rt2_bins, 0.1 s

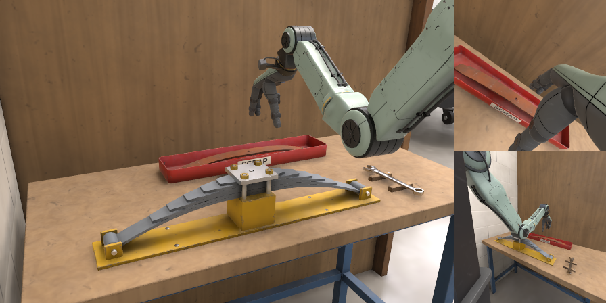R 655 -367 188, 0 1 -100, 85 -53 0, 115, tips 19 -13 147, 31 125 149, 8 125 150, -14 48 80. Base. Camera 85 653 516, 53 -77 -35, -82 -57 0

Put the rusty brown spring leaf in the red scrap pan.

1 128 128 128 128 128 128 0 128 128 128 128 128 128 128 128 128 128 128 128 128 128 128
